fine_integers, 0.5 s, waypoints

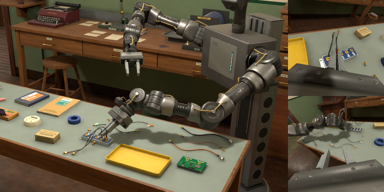R 570 -115 193, 30 83 -47, 94 -34 0, 40. L 823 141 49, 82 7 -57, 9 -100 0, 3. Camera 1331 1505 849, -42 -82 -40, -89 45 2
57042,-11475,19288,-18677,-13104,-11209,4019,82340,14088,4871,-27472,-1264,-14313,346

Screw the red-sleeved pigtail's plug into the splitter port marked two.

57019,-11470,19312,-18677,-13105,-11207,4019,82278,14055,4453,-27472,-1264,-14311,0
